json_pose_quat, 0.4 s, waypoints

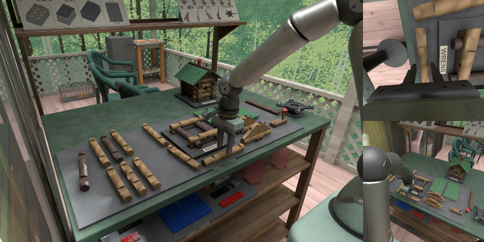R 441 130 57, 0 0 -100, 100 0 0, 37. Camera -55 643 504, 75 -50 -44, -55 -83 0
{"arm": {"position": [0.441, 0.130, 0.057], "rotation": [0.000, 0.707, 0.707, 0.001], "gripper": 0.037}}

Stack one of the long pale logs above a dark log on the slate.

{"arm": {"position": [0.442, 0.128, 0.026], "rotation": [0.000, 0.707, 0.707, 0.002]}}
